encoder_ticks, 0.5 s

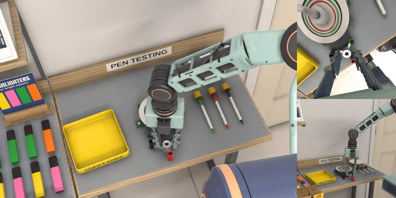R joints 21 46 57 115 -52 50 85, 434 176 53, 0 0 -100, -33 -95 0, 34. Torso joints 310. Base. Camera -150 302 1159, 55 -8 -83, -23 -97 -6
2283,2568,2697,3352,1457,2615,3014,34,310,0,0,2048

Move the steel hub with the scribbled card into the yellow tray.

2299,2578,2741,3181,1526,2758,2883,46,309,0,0,2048
